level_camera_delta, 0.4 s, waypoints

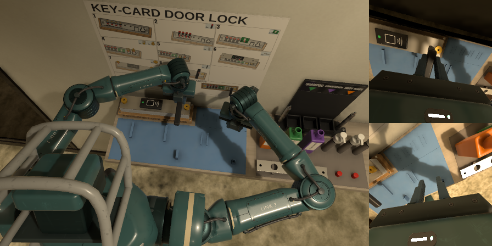R 176 878 419, 4 100 7, 93 -1 -37, 29. L -17 900 541, 1 100 9, 99 0 -12, 20. Base. Camera 1034, 0 90 44, 100 0 0

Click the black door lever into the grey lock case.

R500500500 L499515499500499500490 B500500500
